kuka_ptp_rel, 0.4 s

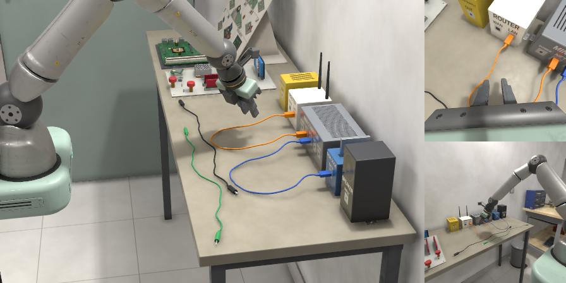R joints 10 36 27 105 -7 16 -23, 625 158 81, 39 30 -87, 60 -80 0, 24. Torso joints 531. Base. Camera 269 -1555 893, 13 88 -46, 99 -15 -2

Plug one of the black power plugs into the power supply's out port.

PTP_REL {A1 1.85, A2 2.18, A3 11.34, A4 2.82, A5 -3.21, A6 2.25, A7 -10.98}
